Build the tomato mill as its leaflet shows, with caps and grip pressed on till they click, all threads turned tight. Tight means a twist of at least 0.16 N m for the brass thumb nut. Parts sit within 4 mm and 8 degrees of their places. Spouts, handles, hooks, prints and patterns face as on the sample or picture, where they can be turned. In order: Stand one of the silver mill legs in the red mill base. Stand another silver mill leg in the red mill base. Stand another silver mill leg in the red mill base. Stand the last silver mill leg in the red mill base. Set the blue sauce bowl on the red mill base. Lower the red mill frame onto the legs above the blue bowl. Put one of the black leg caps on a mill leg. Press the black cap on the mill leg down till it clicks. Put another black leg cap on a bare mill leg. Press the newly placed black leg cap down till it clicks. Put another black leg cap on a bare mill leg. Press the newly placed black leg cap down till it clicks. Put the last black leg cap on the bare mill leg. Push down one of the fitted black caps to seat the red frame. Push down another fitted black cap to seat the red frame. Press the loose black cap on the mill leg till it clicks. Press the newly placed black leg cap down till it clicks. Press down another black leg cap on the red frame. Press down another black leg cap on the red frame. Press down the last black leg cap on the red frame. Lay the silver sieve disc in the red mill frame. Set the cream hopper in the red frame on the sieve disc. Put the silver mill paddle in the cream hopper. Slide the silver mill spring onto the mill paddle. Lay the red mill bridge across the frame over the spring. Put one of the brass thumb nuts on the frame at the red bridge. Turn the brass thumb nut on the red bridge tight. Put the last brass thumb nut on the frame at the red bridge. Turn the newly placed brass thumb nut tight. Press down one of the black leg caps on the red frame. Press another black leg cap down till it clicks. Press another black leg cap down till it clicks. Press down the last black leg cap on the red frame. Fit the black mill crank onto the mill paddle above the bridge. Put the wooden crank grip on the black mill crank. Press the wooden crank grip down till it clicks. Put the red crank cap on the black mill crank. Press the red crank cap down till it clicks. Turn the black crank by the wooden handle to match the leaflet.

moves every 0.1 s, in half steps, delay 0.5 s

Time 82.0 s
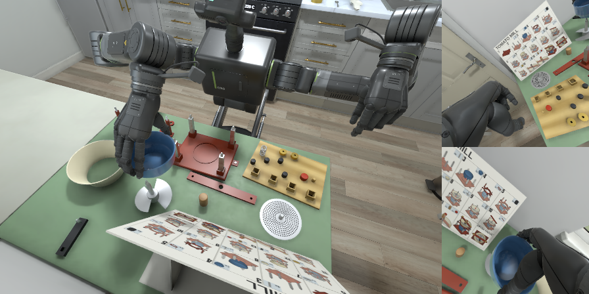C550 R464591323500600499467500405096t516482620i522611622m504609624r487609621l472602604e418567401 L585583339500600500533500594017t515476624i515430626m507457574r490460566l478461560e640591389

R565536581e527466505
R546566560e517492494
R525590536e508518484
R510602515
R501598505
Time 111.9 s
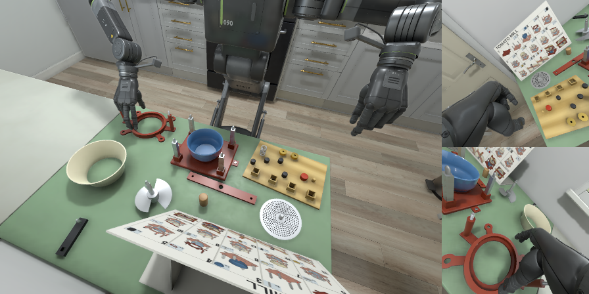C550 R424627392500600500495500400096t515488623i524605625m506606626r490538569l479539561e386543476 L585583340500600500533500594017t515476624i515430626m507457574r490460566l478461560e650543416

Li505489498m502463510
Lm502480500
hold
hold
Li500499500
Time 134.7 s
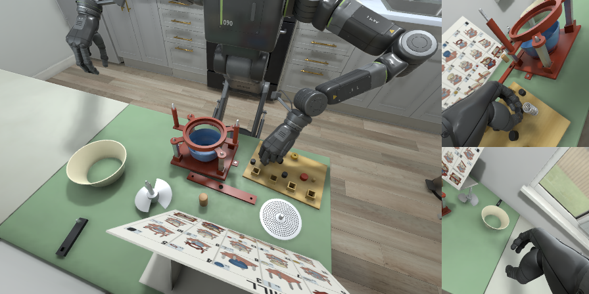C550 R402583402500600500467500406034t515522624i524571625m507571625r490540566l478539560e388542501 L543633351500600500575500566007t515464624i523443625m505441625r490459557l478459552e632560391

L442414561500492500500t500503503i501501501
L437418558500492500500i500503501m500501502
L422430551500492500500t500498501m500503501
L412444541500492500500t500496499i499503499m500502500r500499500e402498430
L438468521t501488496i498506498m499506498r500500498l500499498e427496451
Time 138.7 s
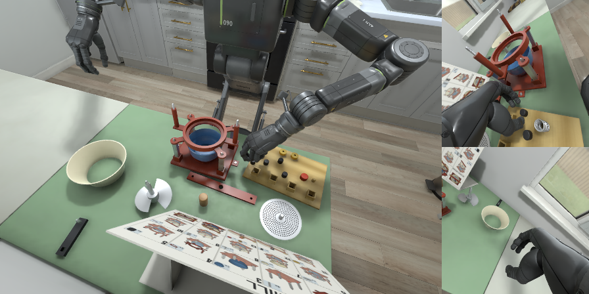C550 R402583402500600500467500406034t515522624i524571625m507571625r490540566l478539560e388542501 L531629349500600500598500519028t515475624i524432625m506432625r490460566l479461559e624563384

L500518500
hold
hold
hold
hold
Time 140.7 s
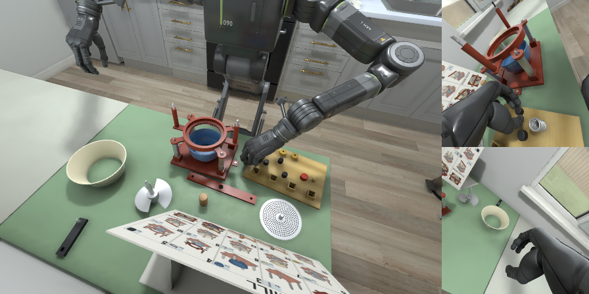C550 R402583402500600500467500406034t515522624i524571625m507571625r490540566l478539560e388542501 L531634350500600500598500519019t516470624i524437625m506436625r490460566l479461559e623565384

Lt501494498i499502499m500502499
Lt501487496i499503498m500504498r500500497l500500497
Lt502483495i498506498m499506497
Lt501485496i499507498l501500497
Lt501486496m500507497r500500497l501499498
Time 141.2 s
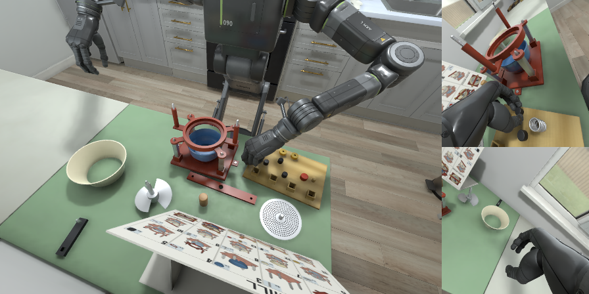C550 R402583402500600500467500406034t515522624i524571625m507571625r490540566l478539560e388542501 L531634350500600500598500519012t515469624i524442626m506441625r490460566l479461559e623565384

Li499509497l501499498
Li498508497m500507497r500500497l500500498
Lr500500497l500500498
hold
Lr499499497l500500498
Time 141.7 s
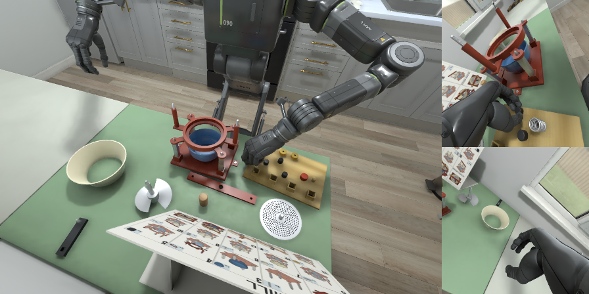C550 R402583402500600500467500406034t515522624i524571625m507571625r490540566l478539560e388542501 L531634350500600500598500519009t515466624i524441626m506441625r491460563l479461556e623565384

L502502501
hold
Lt500487495r500499499l500499499
hold
hold
L502486501t501487496r500498499l500499499
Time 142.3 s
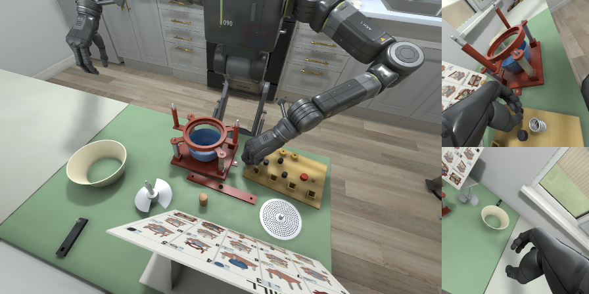C550 R402583402500600500467500406034t515522624i524571625m507571625r490540566l478539560e388542501 L531634350500600500598500519009t515466624i524442625m506441625r491460558l479460553e623565384

L500468500500502500500
L501440498500504500500
L500422500500508500500t501493498e508462495
L500400500500512500500i500503499m500502499e508458495
L500388500500518500500t500508504i501497502m501497503r500503510l501503509e504458493
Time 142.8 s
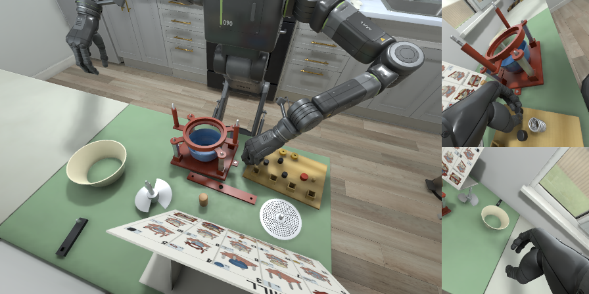C550 R402583402500600500467500406034t515522624i524571625m507571625r490540566l478539560e388542501 L531634350500600500598500519009t514466624i523442625m506441625r490459557l478459552e623565384

L502384501500522500500t500504503i501500502m501500503
L500382500500522500500
L500380500500522500500t500497500i500504500m500504500
L500396500500518500500t500498500i500502500m500501500
L500440500t501494498i499504499m499504498r500499499l500499499
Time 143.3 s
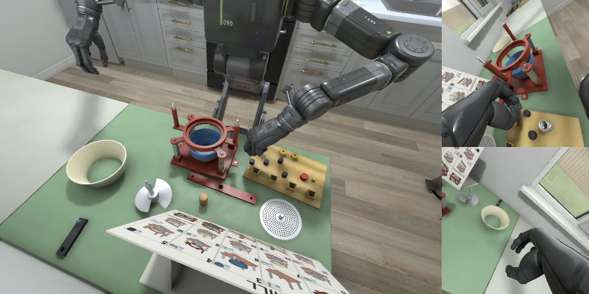C550 R402583402500600500467500406034t515522624i524571625m507571625r490540566l478539560e388542501 L531620350500600500599500515000t515456621i523447624m506447623r490457556l478458551e625559383

Lt501488496i499506498m499506497r500500497l500500497
Lt502485494i498508497m499508496l501500497
L502498501t501490497i499505498m500505498r500500498l501500498
L504504500500496500500t501494498i499502499m500502499
L506512501500492500500t500504500i501493500m500493500r500500501l500500501
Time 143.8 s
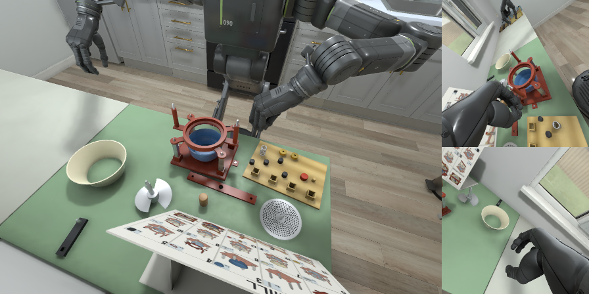C550 R402583402500600500467500406034t515522624i524571625m507571625r490540566l478539560e388542501 L531592350500600499600500497000t515459624i524448625m507448625r490460566l479461560e624551381

L512530500500482500500t500515501i501487501m500485501r500500502l500500502
L514546499500472500500t500518501i502485500m500484500
L522560499500464500500i500488500m500488501r500500502l500500502
L523566500500460500500
L523568500500458500500
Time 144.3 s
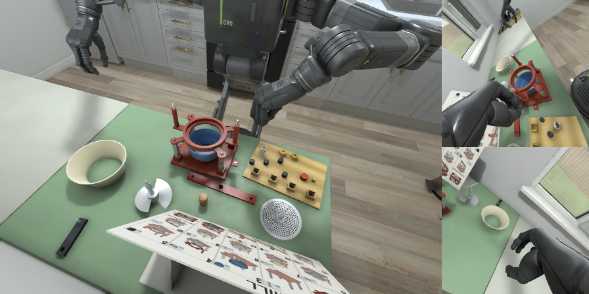C550 R402583402500600500467500406034t515522624i524571625m507571625r490540566l478539560e388542501 L531590350500600499600500497000t515457624i524449625m506450625r490460563l479461557e623550381

L522568499500458500500
L524568498500458500500
L523570500499458502500
L523570500500458500500
L522570499500460500500
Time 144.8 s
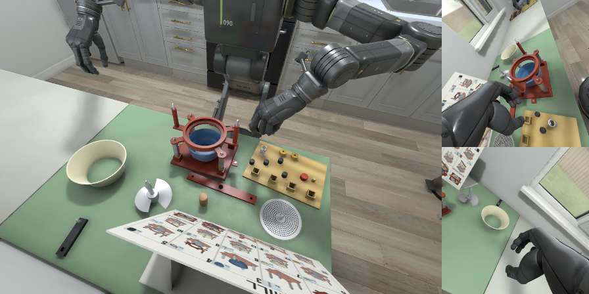C550 R402583402500600500467500406034t515522624i524571625m507571625r490540566l478539560e388542501 L535601349500600500598500520026t515474624i524433625m506433625r490460565l479461559e629553385

L517562499500468500500
L510552499500480500500e499514502
L504534500500490500500
hold
L500504500
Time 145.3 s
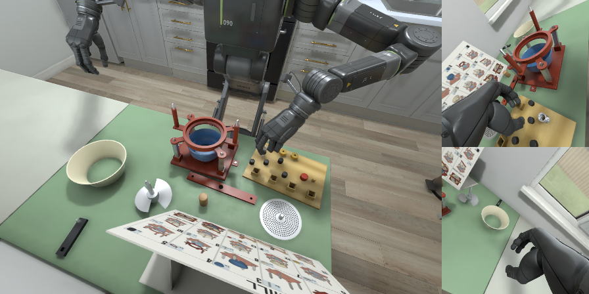C550 R402583402500600500467500406034t515522624i524571625m507571625r490540566l478539560e388542501 L540618349500600500585500553028t515475624i524432625m506432625r490460566l479461560e633558390

hold
hold
L501510498
L500522500
L500530500
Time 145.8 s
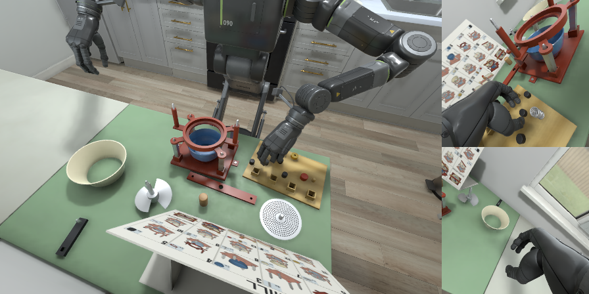C550 R402583402500600500467500406034t515522624i524571625m507571625r490540566l478539560e388542501 L542629349500600500575500566028t515475624i524432625m506432625r490460566l479461560e632561391

L501528498
L502518501
hold
hold
hold
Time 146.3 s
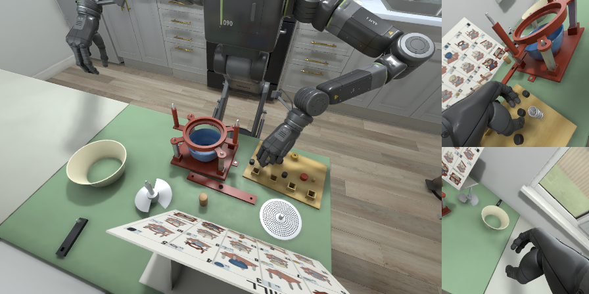C550 R402583402500600500467500406034t515522624i524571625m507571625r490540566l478539560e388542501 L542632349500600500576500566028t515475624i524432625m506432625r490460566l479461560e632562391

hold
Lt500497500i500503500m500503500
Lt500494500i500505500m500505500
Lm500505500
Lt500495500i500505500m500505500
Lt500496500i500505500m500505500
Lt500496500i500505500m500505500
Lt500495500i500505500m500505500
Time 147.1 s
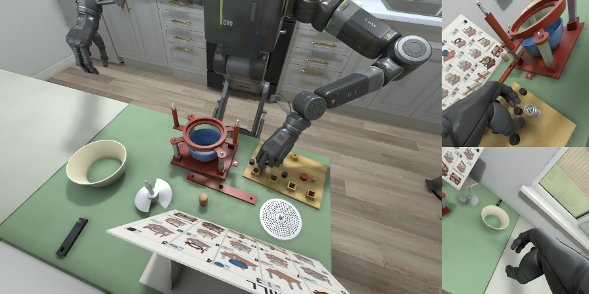C550 R402583402500600500467500406034t515522624i524571625m507571625r490540566l478539560e388542501 L542635349500600500576500566027t515475624i524432625m506433625r490460566l479461560e631564391

Lt499500500i500505500m500500499
Lt500498499i499502500m500502499
Lt500493498i499502499m500504498
Lt501488496i499503498m500506498r500500498l500500498
Lt501489497m500505498r500500497
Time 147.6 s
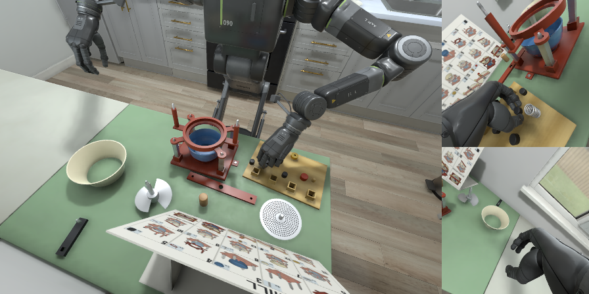C550 R402583402500600500467500406034t515522624i524571625m507571625r490540566l478539560e388542501 L542635349500600500576500566013t516468625i524440625m506440626r490460566l479461560e631564391

Ll501500497
Lr500500497l501499497
Lr500500497
hold
Li499504499r500500497l500500498
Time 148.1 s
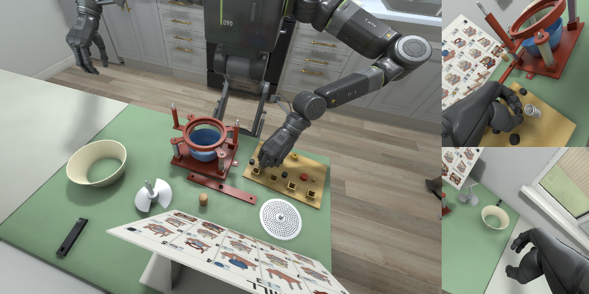C550 R402583402500600500467500406034t515522624i524571625m507571625r490540566l478539560e388542501 L542635349500600500576500566011t515468625i524442625m506441625r490460565l479461559e631564391

Ll500500498
Lt501490497m500506498r500500497l500500498
Lr499499498l500499498
L499498497t501489497
hold
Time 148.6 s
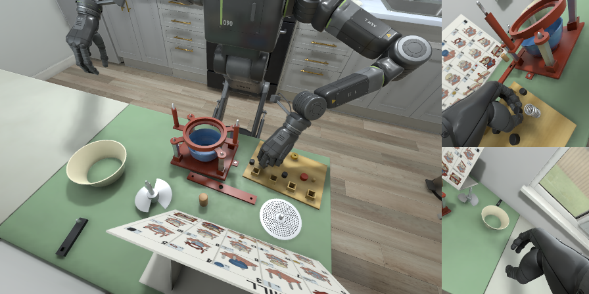C550 R402583402500600500467500406034t515522624i524571625m507571625r490540566l478539560e388542501 L542635349500600500576500566010t515467624i524442625m506441625r491460561l479460555e631564391

Lm499506497r500499499l500499499
Li499505498
hold
Lr500498499
L500494500
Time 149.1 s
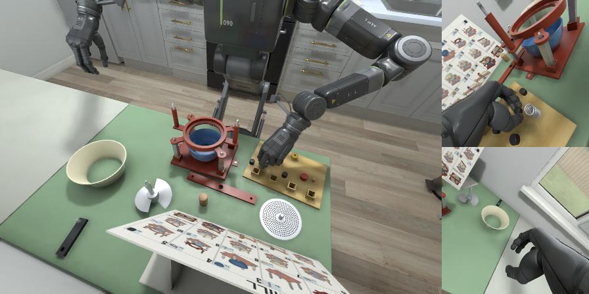C550 R402583402500600500467500406034t515522624i524571625m507571625r490540566l478539560e388542501 L542635349500600500576500566010t516467624i524442625m507441626r490459557l479459552e631564391

L502484501
L502476501
L500472500
L500478500
hold
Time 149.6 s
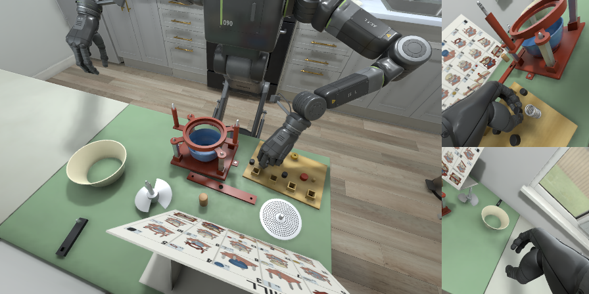C550 R402583402500600500467500406034t515522624i524571625m507571625r490540566l478539560e388542501 L542635349500600500576500566010t516467624i524443625m506442625r490458556l478458551e631564391

hold
hold
L500484500
L499466502
L490446513499496502500
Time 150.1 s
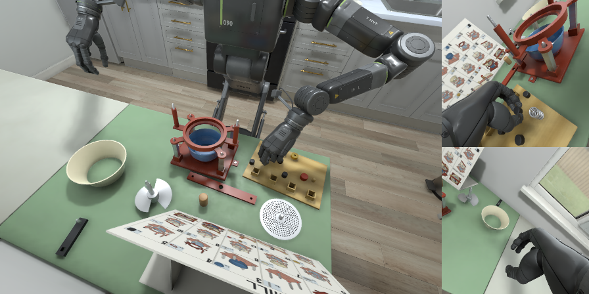C550 R402583402500600500467500406034t515522624i524571625m507571625r490540566l478539560e388542501 L542630349500600500576500566010t516467624i524443625m506442625r490457556l478458551e632562391

L479434527500492500500
L462426545498488499500
L448424560498486499500t500488497
L439428566500484500500e455500459
L430432563500482500500e434504444
L417444553500480500500e407508430
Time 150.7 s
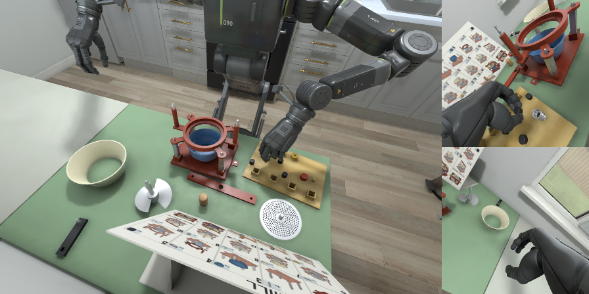C550 R402583402500600500467500406034t515522624i524571625m507571625r490540566l478539560e388542501 L541625350500600500575500566010t516467624i524443625m506442625r490457556l478458551e633560391

L405458541500480500500
L396474526500480500500
L387486514500482500500
L386496504500482500500
L385498496498482499500e357508470
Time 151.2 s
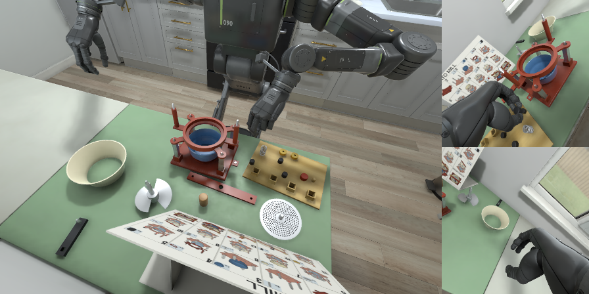C550 R402583402500600500467500406034t515522624i524571625m507571625r490540566l478539560e388542501 L529608363500600499566501575010t515467625i524443625m506441625r490457556l478458551e625560384

L388498484498482499500e367500481
L392498470498482499500e380496491
L400498454499482502500e395496500
L407498442499482502500e405492506
L418502434499484502500e418492509
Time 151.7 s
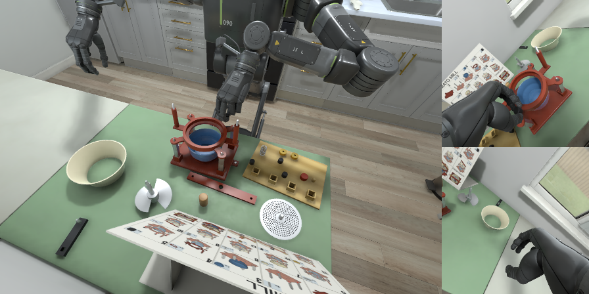C550 R402583402500600500467500406034t515522624i524571625m507571625r490540566l478539560e388542501 L504602369500600499553501584010t515467625i524443625m506441625r490457556l478458551e593564369

L428506438499486502500e426494511
L451514454497490501500
L475520476497494501500
L495518490
hold
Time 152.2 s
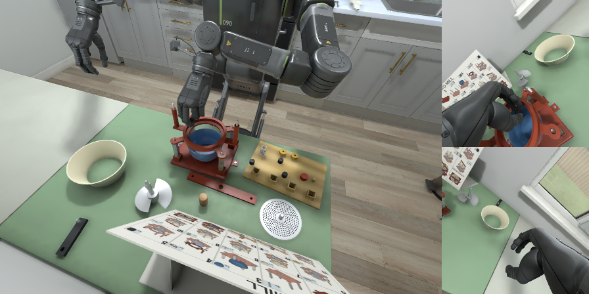C550 R402583402500600500467500406034t515522624i524571625m507571625r490540566l478539560e388542501 L477602361501600499540501592010t515467625i524443625m506441625r490457556l478458551e564563367

hold
hold
hold
hold
hold
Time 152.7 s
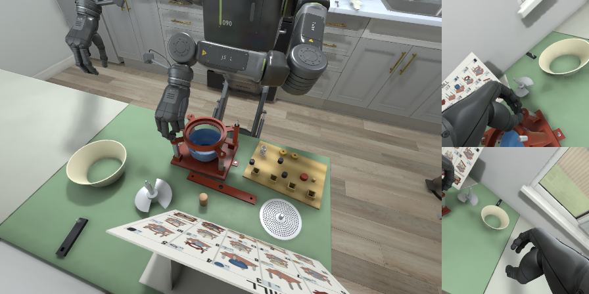C550 R402584402500600500467500406034t515522624i524571625m507571625r490540566l478539560e388542501 L466606351502600498532501595010t515467625i524443625m506441625r490457556l478458551e553564369

L503496502
hold
L503496502
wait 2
L502506501502500501500
L502516501
L502522501501500503500t502488496
L503518502
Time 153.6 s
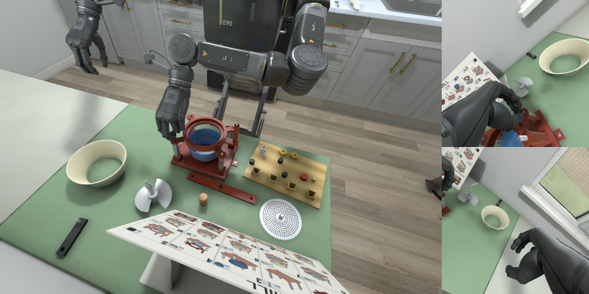C550 R402583402500600500467500406034t515522624i524571625m507571625r490540566l478539560e388542501 L466605351501600498533502595010t515467625i524443625m506441625r490457556l478458551e553564369

L503510502
L502502501
hold
hold
hold
Lt500494498i499503499m500504498
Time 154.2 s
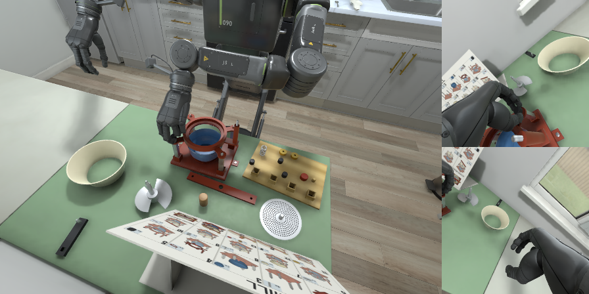C550 R402583402500600500467500406034t515522624i524571625m507571625r490540566l478539560e388542501 L466609351500600498532502595009t516466624i524442625m506441625r490457556l478458551e554566369

Lt500501500i500501500m500501500
Li500499500m500499500
Lt500501500i500498500m500498500
Lt500501500i500497500m500497500
hold
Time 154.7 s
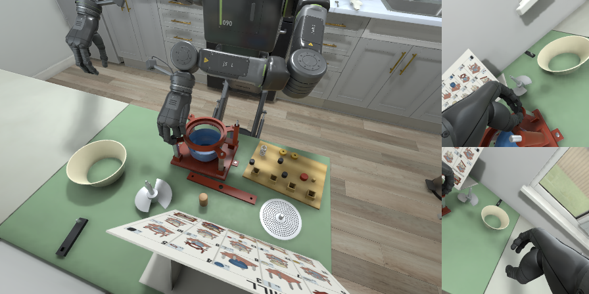C550 R402583402500600500467500406034t515522624i524571625m507571625r490540566l478539560e388542501 L466610351500600498532502595009t516466624i524442625m506441625r490457556l478458551e554566370

Lt500501500
Li500499500r500501502l500501502
L503494502r500502506l500501503
L503488502i499499500r500501505l500501503
L503486499t499500500r500501503l501502505
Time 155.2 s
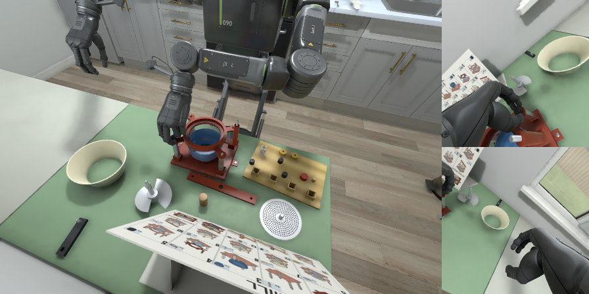C550 R402583402500600500467500406034t515522624i524571625m507571625r490540566l478539560e388542501 L466610351500600498533502595014t516468624i524440625m506439626r490457556l478458551e554566370

L503490499r500500502l501501504
Lr500500502l501501504
Lr500500502l500500502
Lr500500502l500500502
Lt500497500i500503500m500504500r500501503
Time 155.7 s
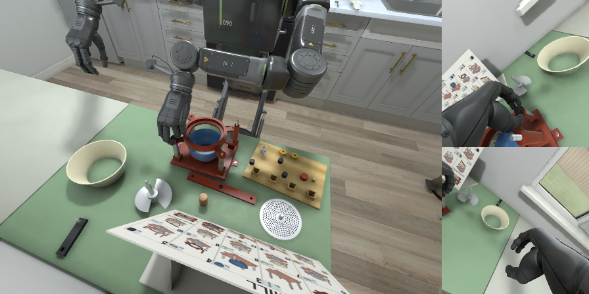C550 R402583402500600500467500406034t515522624i524571625m507571625r490540566l478539560e388542501 L466609351500600498533502595016t516469624i524438625m506438626r490459560l478459554e554566369

Lt500495500i500505500m500506500
L502498501t500495500i500505500
Lt500495500i500505500
Lt500496499i500502499m500503498
Lt501492497i499503498m500505497r500500499l500500499
Lr500500497l500500497
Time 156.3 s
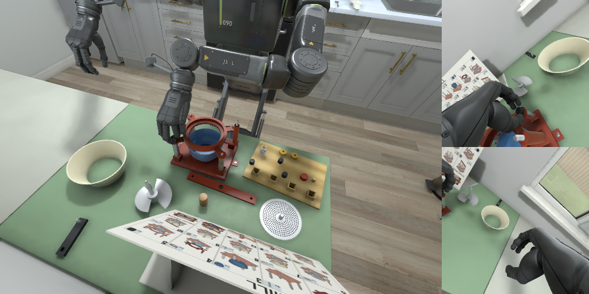C550 R402583402500600500467500406034t515522624i524571625m507571625r490540566l478539560e388542501 L466608351500600498533502595016t515469624i523438625m506438626r490459564l479461559e554566369

Lt501491497i499504499m500506498
Lt500493498i500503500r500500497
Lr500499498l500499498
Lt500495499i500503500
Lt500494498i499503499m499506497r500499498
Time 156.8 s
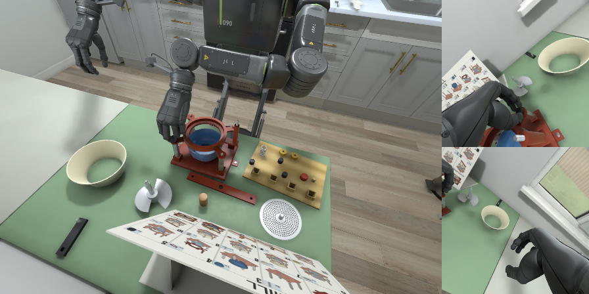C550 R402583402500600500467500406034t515522624i524571625m507571625r490540566l478539560e388542501 L466608351500600498532502595008t515465625i524443625m506442625r490460566l479461560e554566369

L503504502t500493498
L503508502t500492497i499503498m499507497
L504514500t501491497i500503499m500508497r499500500
L504518500t501490497i500504499
L506522501t501489496m500509496
